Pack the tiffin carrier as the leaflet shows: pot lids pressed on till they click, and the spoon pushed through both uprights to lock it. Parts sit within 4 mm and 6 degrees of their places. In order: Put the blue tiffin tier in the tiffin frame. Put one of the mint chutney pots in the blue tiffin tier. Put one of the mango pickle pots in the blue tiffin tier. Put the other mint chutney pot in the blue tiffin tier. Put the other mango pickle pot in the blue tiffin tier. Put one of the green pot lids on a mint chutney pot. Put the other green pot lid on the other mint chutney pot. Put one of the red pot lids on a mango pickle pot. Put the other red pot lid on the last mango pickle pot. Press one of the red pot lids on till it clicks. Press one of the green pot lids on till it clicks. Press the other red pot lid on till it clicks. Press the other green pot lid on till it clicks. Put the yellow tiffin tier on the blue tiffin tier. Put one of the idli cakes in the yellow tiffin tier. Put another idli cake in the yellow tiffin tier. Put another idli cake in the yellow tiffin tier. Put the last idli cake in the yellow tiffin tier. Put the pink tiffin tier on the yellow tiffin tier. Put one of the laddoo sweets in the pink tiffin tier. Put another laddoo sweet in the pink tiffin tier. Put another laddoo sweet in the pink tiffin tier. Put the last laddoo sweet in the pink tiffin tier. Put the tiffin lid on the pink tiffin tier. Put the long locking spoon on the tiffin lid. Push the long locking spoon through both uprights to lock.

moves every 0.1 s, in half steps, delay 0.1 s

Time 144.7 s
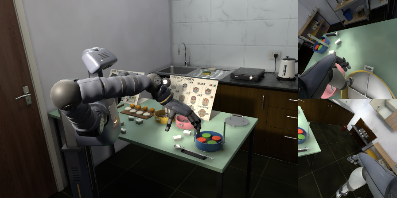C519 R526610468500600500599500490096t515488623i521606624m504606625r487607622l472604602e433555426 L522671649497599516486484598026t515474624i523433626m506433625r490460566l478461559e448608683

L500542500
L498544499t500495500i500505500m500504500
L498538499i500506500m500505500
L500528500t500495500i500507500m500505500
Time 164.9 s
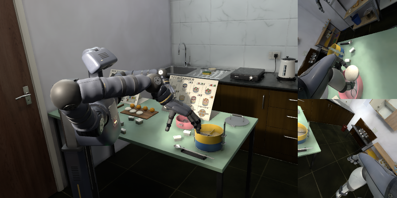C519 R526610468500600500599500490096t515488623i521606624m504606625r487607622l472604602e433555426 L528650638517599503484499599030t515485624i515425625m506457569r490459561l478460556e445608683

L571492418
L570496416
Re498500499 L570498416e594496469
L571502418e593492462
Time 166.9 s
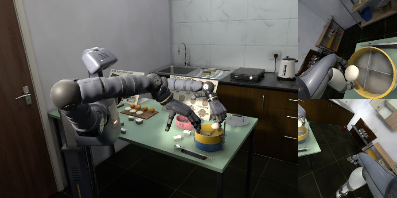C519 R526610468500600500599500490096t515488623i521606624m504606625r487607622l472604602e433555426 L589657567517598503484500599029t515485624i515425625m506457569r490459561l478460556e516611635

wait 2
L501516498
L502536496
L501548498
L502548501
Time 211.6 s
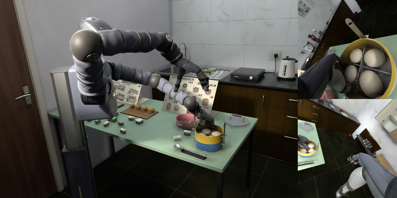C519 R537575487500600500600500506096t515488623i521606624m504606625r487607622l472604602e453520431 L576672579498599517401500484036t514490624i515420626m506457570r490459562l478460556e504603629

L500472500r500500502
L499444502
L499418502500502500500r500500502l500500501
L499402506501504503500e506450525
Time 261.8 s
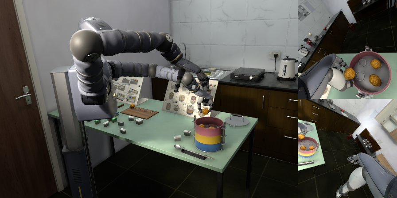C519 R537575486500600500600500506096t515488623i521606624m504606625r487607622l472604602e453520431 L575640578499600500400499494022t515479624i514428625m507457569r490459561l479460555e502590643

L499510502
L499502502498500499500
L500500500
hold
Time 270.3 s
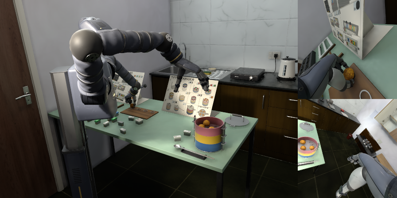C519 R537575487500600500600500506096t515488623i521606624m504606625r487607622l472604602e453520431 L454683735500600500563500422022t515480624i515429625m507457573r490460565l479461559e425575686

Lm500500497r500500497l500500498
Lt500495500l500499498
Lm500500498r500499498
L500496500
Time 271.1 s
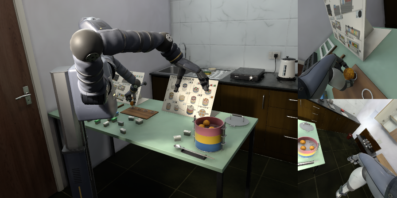C519 R537575487500600500600500506096t515488623i521606624m504606625r487607622l472604602e453520431 L455676734500600500561500421021t515479625i515429625m507457569r491459561l479460555e422572686

L555444435500532500500e466480493
L561456427500536500500e474490494
L562462423500538500500
L563462426500540500500
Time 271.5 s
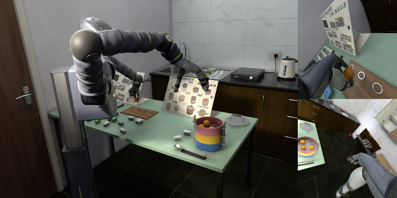C519 R537575487500600500600500506096t515488623i521606624m504606625r487607622l472604602e453520431 L467664720500600501540501408021t515479625i515429625m507457569r491459561l479460555e415567684

L561464425497540501500
L562462423498538499500
L562462423500538500500
L562462423500538500500
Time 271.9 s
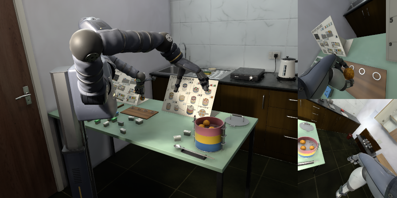C519 R537575487500600500600500506096t515488623i521606624m504606625r487607622l472604602e453520431 L480656703500600500512500401021t515479625i515429625m507457569r491459561l479460555e414566684

L564462424498538499500
L563462426498538499500
L561462425500538500500
L562462423500538500500
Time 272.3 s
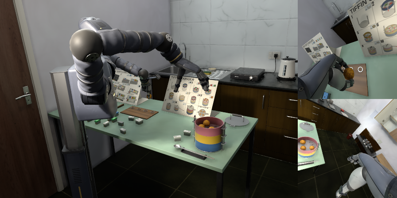C519 R537575487500600500600500506096t515488623i521606624m504606625r487607622l472604602e453520431 L494648687500600500484500401021t515479625i515429625m507457569r491459561l479460555e418568685

L562462423498538499500
L561462425498538499500
L561462425500538500500
L561462425500538500500
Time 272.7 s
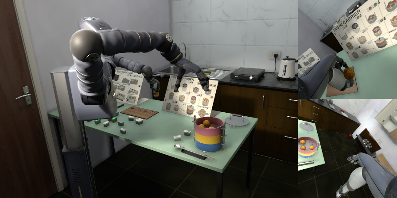C519 R537575487500600500600500506096t515488623i521606624m504606625r487607622l472604602e453520431 L507639671500600500456500410021t515479625i515429625m507457569r491459561l479460555e425572686

L562462423500540500500t501496499
L562462423500540500500
L562462423498538499500
L561462425498538499500
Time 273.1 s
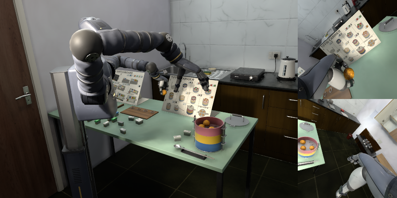C519 R537575487500600500600500506096t515488623i521606624m504606625r487607622l472604602e453520431 L520631654500600501432500426021t516479624i515429625m507457569r491459561l479460555e438578686

L561462425500538500500e569508488
L563460426500538500500
L564460424500538500500
L562462423498538499500
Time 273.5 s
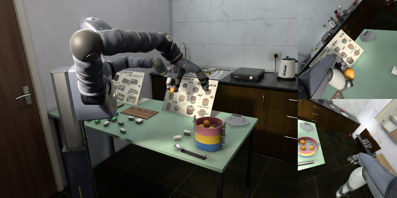C519 R537575487500600500600500506096t515488623i521606624m504606625r487607622l472604602e453520431 L534623638499600500414500449021t516479624i515429625m507457569r491459561l479460555e453580683

L561462425498538499500
L561460425498538499500
L559462426500538500500
L556464431501534498500
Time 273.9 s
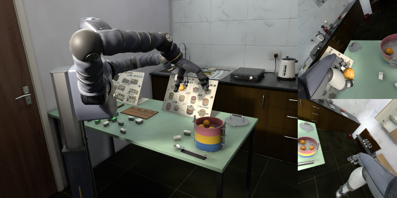C519 R537575487500600500600500506096t515488623i521606624m504606625r487607622l472604602e453520431 L547614621499600500403499475021t516479624i515429625m507457569r491459561l479460555e469582677

L543472445499526497500
L530480463498520499500
L515490483
hold
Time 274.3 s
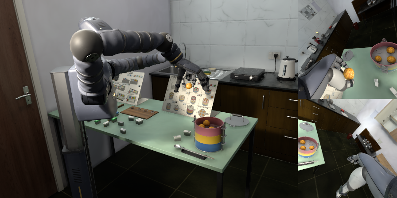C519 R537575486500600500600500506096t515488623i521606624m504606625r487607622l472604602e453520431 L556609611499600500400499493021t516479624i515429625m507457569r491459561l479460555e481581669

hold
hold
B501500499
B506500490
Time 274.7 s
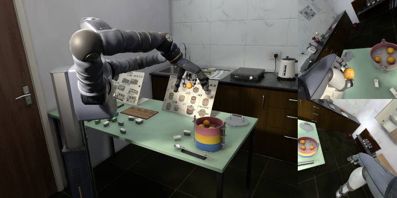C519 R537575487500600500600500506096t515488623i521606624m504606625r487607622l472604602e453520431 L556609611500600500400500493021t516479624i515429625m507457569r491459561l479460555e481581669

L501500498 B516500473
R504502497 B526499455
L510504493502502501500 B534498443
B537498438
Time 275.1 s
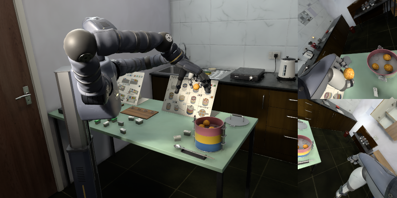C519 R538575476500600500600500497096t515488623i521606624m504606625r487607622l472604602e450520429 L569609598500600499400500503021t516479624i515429625m507457569r491459561l479460555e495581665

R503502495 B536498441
B531498449
B522499463
R493496506 B511500482
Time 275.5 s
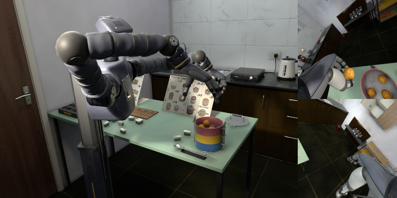C519 R540576455500600500598500480096t515488623i521606624m504606625r487607622l472604602e444520424 L591610570500600500402499520021t516479624i515429625m507457569r491459561l479460555e530581649

R497496507 L494496508 B505500502
L494496508 B509500518
B518500534
L506504501 B527501548
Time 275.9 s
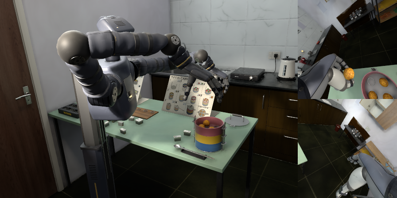C519 R544575457501600500598499482096t515488623i521606624m504606625r487607622l472604602e447520423 L593608573500600500402500519021t516479624i515429625m507457569r491459561l479460555e536581647

R515506500 L513508501499498502500 B534502561
B539502568
B542502570
L496498505 B541502572
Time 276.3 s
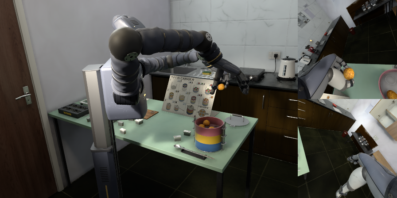C519 R575575475500600500600500500096t515488623i521606624m504606625r487607622l472604602e481519425 L602609598500600500400500500021t516479624i515429625m507457569r491459561l479460555e530581660

B539502570
B535502563
R498500499 B530502553
B522501540
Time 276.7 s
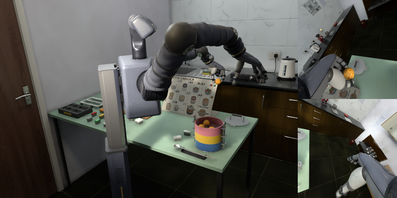C519 R602575501500600500598500520096t515488623i521606624m504606625r487607622l472604602e521519433 L604609627500600500402500480021t516479624i515429625m507457569r491459561l479460555e522581673

R495498497 L497498496 B514501523
R492496494
L495494491
R494498493
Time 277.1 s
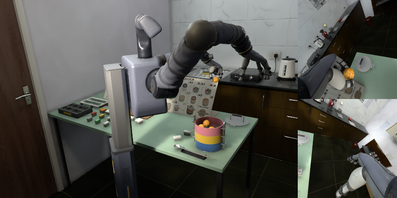C519 R609575510500600500597500526096t515488623i521606624m504606625r487607622l472604602e537519439 L604610636500600499403499474021t516479624i515429625m507457569r491459561l479460555e518581678

hold
hold
hold
hold
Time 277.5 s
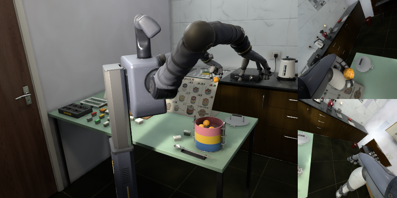C519 R609575509500600500597500525096t515488623i521606624m504606625r487607622l472604602e536520438 L604609635500600500403500474021t516479624i515429625m507457569r491459561l479460555e519581678

hold
L495504487500510500500
L494512475500520500500
L493520464500528500500
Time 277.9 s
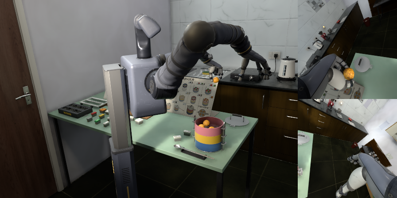C519 R608575509500600500597500525096t515488623i521606624m504606625r487607622l472604602e536520438 L603610633500600500402500479021t516479624i515429625m507457569r491459561l479460555e518581678

L490522456500534500500
L489524453500536500500
L488524450498538499500
L488524450498538499500
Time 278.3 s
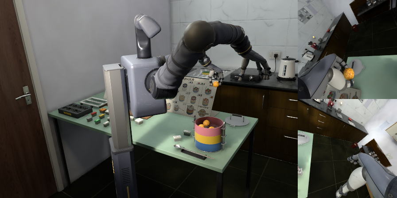C519 R609575509500600500597500525096t515488623i521606624m504606625r487607622l472604602e536520439 L601615624500600500400500504021t516479624i515429625m507457569r491459561l479460555e518584678

L487524452500538500500
L489526453500538500500
L490524451500538500500
L490524451500538500500
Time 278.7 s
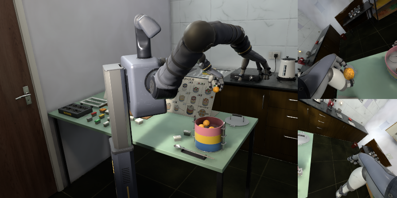C519 R608575509500600500597500525096t515488623i521606624m504606625r487607622l472604602e536520439 L599620613500600500405500532021t516479624i515429625m507457569r491459561l479460555e519587677

L488524450498538499500
L487524452498538499500e513508491
L487524452500538500500
L489524453500538500500
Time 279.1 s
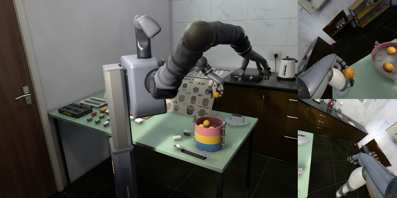C519 R608575509500600500597500525096t515488623i521606624m504606625r487607622l472604602e536520439 L596626603500600500418500557021t516479624i515429625m507457569r491459561l479460555e522590675

L490524451499538502500
L490524451499538502500
L490524451500538500500
L489524453498538499500t499496500i501505500
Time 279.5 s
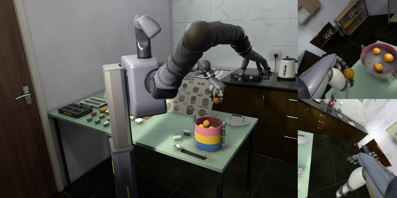C519 R609575509500600500597500525096t515488623i521606624m504606625r487607622l472604602e536520439 L594631592500600500438500578021t516479624i515429625m507457569r491459561l479460555e527593671

L487524452498538499500
L487526452500538500500
L490524451500538500500
L490524451500538500500
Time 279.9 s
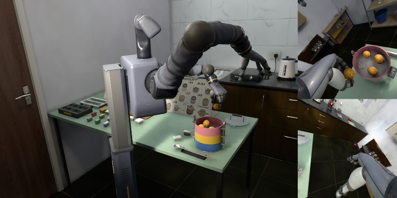C519 R608575510500600500597500525096t515488623i521606624m504606625r487607622l472604602e536520439 L591636582500600500463500593022t515479625i516429626m507457569r491459561l479460555e533597666

L488524450500538500500
L489524453500536500500
L489522457500534500500
L492516465498526499500
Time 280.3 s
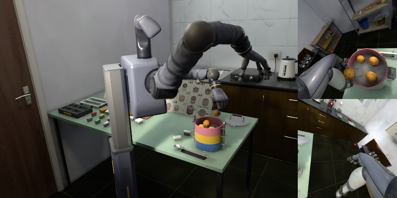C519 R609575509500600500597500525096t515488623i521606624m504606625r487607622l472604602e536520439 L589642571500600500489500599022t515479625i516429626m507457569r491459561l479460555e539600658

L493510477498518499500t501495499i500504499e516500481
L496506489500510500500
L499502497
hold
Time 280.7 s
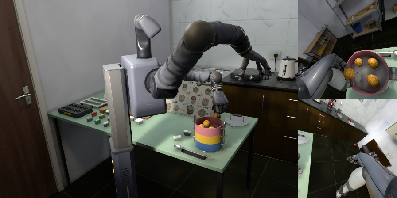C519 R609575509500600500597500525096t515488623i521606624m504606625r487607622l472604602e536520439 L588644567500600500502500600021t515479625i515429625m507457569r491459561l479460555e543601653

hold
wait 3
L501516503
L503536504
L501548503
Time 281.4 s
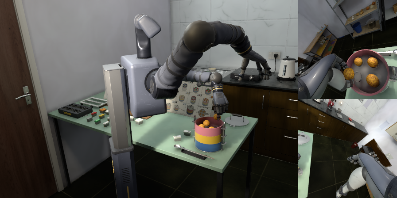C519 R608575509500600500597500525096t515488623i521606624m504606625r487607622l472604602e536520439 L588646567500600500501500600021t515479625i515429625m507457569r491459561l479460555e543602653

L499548502
L500538500
L498528499
L498520499
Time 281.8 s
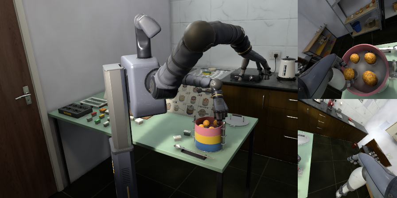C519 R609575509500600500597500525096t515488623i521606624m504606625r487607622l472604602e536520439 L588655568500600500501500600021t515479625i515429625m507457569r491459561l479460555e541607652

L500516500
L500508500
L500502500
hold
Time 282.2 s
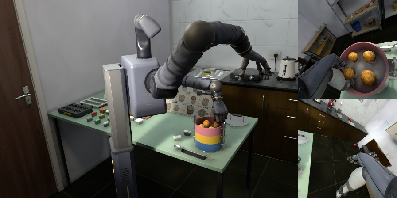C519 R609575509500600500597500525096t515488623i521606624m504606625r487607622l472604602e536520439 L588658568500600500501500600021t515479625i515429625m507457569r491459561l479460555e541608652

hold
Lt501498500i500502500
Lt499500500i500501500
Lt500502500i500499500
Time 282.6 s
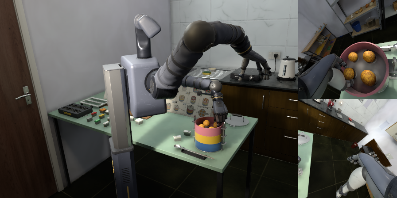C519 R608575509500600500597500525096t515488623i521606624m504606625r487607622l472604602e536520439 L588658568500600500501500600022t516479625i515428626m507457569r491459561l479460555e541608651

Lt500503500i500497500
Lt500504500i500496500
L500500500t500502500
Li500498500m500500501r500500501
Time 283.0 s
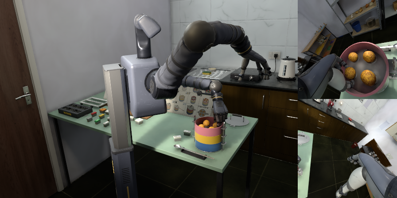C519 R608575509500600500597500525096t515488623i521606624m504606625r487607622l472604602e536520439 L588658568500600500501500600027t515483625i515425626m507457569r491459561l479460555e541608652

Lm500500503r500500502l500500502
L500486500m500500504l500501503
L500460500m500500504r499500502
L503436504500496500500r499500502l500501502
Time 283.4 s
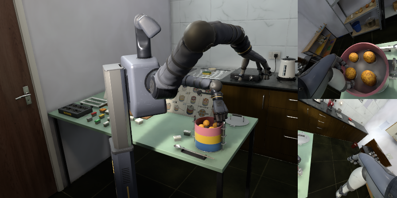C519 R609575509500600500597500525096t515488623i521606624m504606625r487607622l472604602e536520439 L588656568500600500501500600028t515483625i515424626m507457572r491459563l479460557e541608652

L507424510500490500500r500500502
L513440519500482500500l500500501e499466522
L521478532500472500500r500501501e488480525
L527508537500464500500r500501501
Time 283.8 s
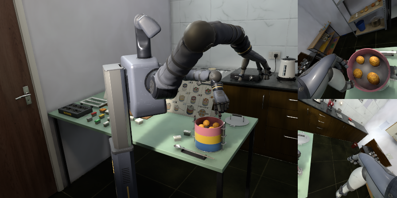C519 R608575509500600500597500525096t515488623i521606624m504606625r487607622l472604602e536520439 L590643570500600500491500600028t515483625i515424626m507457574r490459565l478461559e541601655

L530518540500462500500
L531518539500462500500
L529518538500462500500
L529518538500462500500
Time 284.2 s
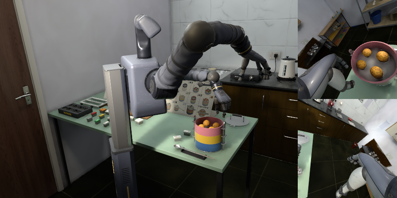C519 R609575510500600500597500525096t515488623i521606624m504606625r487607622l472604602e536520439 L597646579500600500464500593028t515483625i515424626m507457574r490460566l478461559e537601659

L529518538500462500500
L529518538500460500500
L528518539500462500500
L529516538501462498500
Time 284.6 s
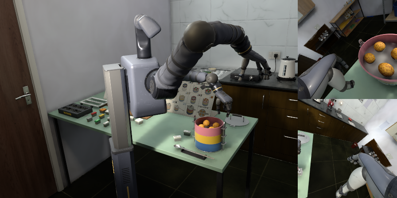C519 R609575509500600500597500525096t515488623i521606624m504606625r487607622l472604602e536520439 L603650587499600499438500579028t515483625i515424626m507457574r490460566l478461559e533602662

L529516538503462499500
L529516538500462500500
L531518539500462500500
L529518538501462498500e498504499
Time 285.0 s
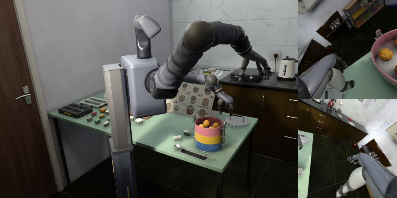C519 R609575509500600500597500525096t515488623i521606624m504606625r487607622l472604602e536520439 L610654595500600499419500558028t515483625i515424626m507457574r490460566l478461559e531604664

L527516537501464498500
L522512532500468500500
L516510523500476500500
L512506512500486500500
